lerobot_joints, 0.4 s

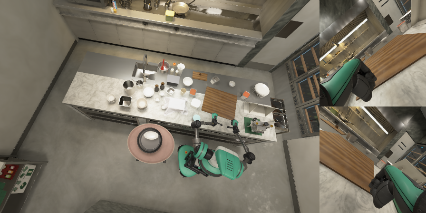R joints 67 38 -80 81 16 -38 67, 674 -140 87, 43 6 -90, 89 13 44, 0, tips 21 44 80, 17 48 124, 6 44 74, -10 40 66, -22 39 60. L joints 89 32 -113 91 16 -60 103, 636 121 88, 44 6 -90, -89 -11 -44, 0, tips 21 -45 80, 17 -49 125, 6 -44 74, -10 -40 66, -22 -38 59. Torso joints 378. Base. Camera -320 632 1925, 35 13 -93, 46 -88 5
{"right_j1.pos": 66.6, "right_j2.pos": 38.2, "right_j3.pos": -80.4, "right_j4.pos": 81.4, "right_j5.pos": 15.7, "right_j6.pos": -37.8, "right_j7.pos": 67.0, "right_grip.pos": 0, "right_thumb_x.pos": 20.9, "right_thumb_y.pos": 44.1, "right_thumb_z.pos": 80.3, "right_index_x.pos": 17.2, "right_index_y.pos": 48.2, "right_index_z.pos": 124.3, "right_middle_x.pos": 5.9, "right_middle_y.pos": 43.6, "right_middle_z.pos": 74.1, "right_ring_x.pos": -9.6, "right_ring_y.pos": 40.4, "right_ring_z.pos": 66.3, "right_little_x.pos": -22.0, "right_little_y.pos": 38.5, "right_little_z.pos": 59.9, "left_j1.pos": 89.1, "left_j2.pos": 32.1, "left_j3.pos": -113.1, "left_j4.pos": 90.5, "left_j5.pos": 15.7, "left_j6.pos": -59.7, "left_j7.pos": 103.4, "left_grip.pos": 0, "left_thumb_x.pos": 20.7, "left_thumb_y.pos": -44.5, "left_thumb_z.pos": 80.4, "left_index_x.pos": 17.0, "left_index_y.pos": -48.9, "left_index_z.pos": 124.9, "left_middle_x.pos": 6.3, "left_middle_y.pos": -43.8, "left_middle_z.pos": 74.0, "left_ring_x.pos": -10.2, "left_ring_y.pos": -40.1, "left_ring_z.pos": 66.3, "left_little_x.pos": -22.2, "left_little_y.pos": -38.4, "left_little_z.pos": 59.3, "t1.pos": 378.4, "forward.pos": 0.0, "left.pos": 0.0, "turn_left.pos": 0.0}

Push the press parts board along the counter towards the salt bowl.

{"right_j1.pos": 72.0, "right_j2.pos": 45.3, "right_j3.pos": -80.6, "right_j4.pos": 93.2, "right_j5.pos": 23.0, "right_j6.pos": -44.2, "right_j7.pos": 64.2, "right_grip.pos": 0, "right_thumb_x.pos": 21.0, "right_thumb_y.pos": 43.8, "right_thumb_z.pos": 80.3, "right_index_x.pos": 16.8, "right_index_y.pos": 48.3, "right_index_z.pos": 124.3, "right_middle_x.pos": 5.9, "right_middle_y.pos": 43.3, "right_middle_z.pos": 74.4, "right_ring_x.pos": -9.7, "right_ring_y.pos": 40.0, "right_ring_z.pos": 66.6, "right_little_x.pos": -22.0, "right_little_y.pos": 38.5, "right_little_z.pos": 60.1, "left_j1.pos": 94.9, "left_j2.pos": 36.1, "left_j3.pos": -110.4, "left_j4.pos": 100.5, "left_j5.pos": 21.7, "left_j6.pos": -65.8, "left_j7.pos": 98.7, "left_grip.pos": 0, "left_thumb_x.pos": 21.1, "left_thumb_y.pos": -43.8, "left_thumb_z.pos": 80.9, "left_index_x.pos": 16.8, "left_index_y.pos": -48.3, "left_index_z.pos": 124.8, "left_middle_x.pos": 6.3, "left_middle_y.pos": -43.8, "left_middle_z.pos": 73.9, "left_ring_x.pos": -10.3, "left_ring_y.pos": -40.2, "left_ring_z.pos": 66.2, "left_little_x.pos": -22.1, "left_little_y.pos": -38.4, "left_little_z.pos": 60.0, "t1.pos": 377.8, "forward.pos": -0.1, "left.pos": 0.0, "turn_left.pos": 0.0}
